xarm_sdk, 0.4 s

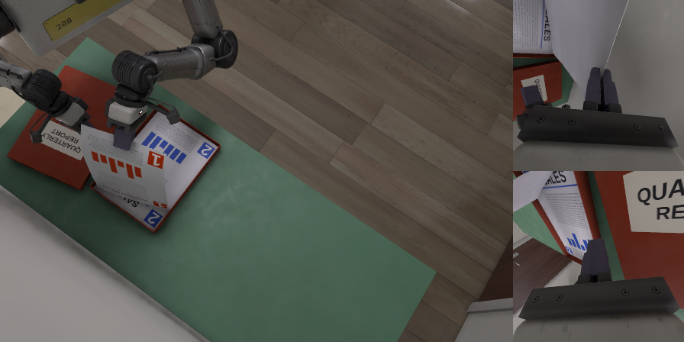R 153 -152 868, 59 17 -79, -76 -22 -61, 0. L 316 -110 1063, 37 -60 -71, 37 -60 70, 2. Base. Camera 793 -183 2161, -20 23 -95, 63 77 6
right.set_servo_cartesian([153.1, -152.3, 867.9, -142.3, 0.2, -74.1])
right.set_gripper_position(0)
left.set_servo_cartesian([315.5, -110.3, 1063.4, 135.2, -0.2, 31.9])
left.set_gripper_position(14)
base.move(0.0, 0.0, 0.0)

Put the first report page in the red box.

right.set_servo_cartesian([153.3, -152.1, 867.9, -142.2, 0.1, -74.1])
right.set_gripper_position(2)
left.set_servo_cartesian([308.6, -39.0, 1023.9, 135.1, 0.2, 17.7])
left.set_gripper_position(0)
base.move(0.2, 0.0, 0.0)
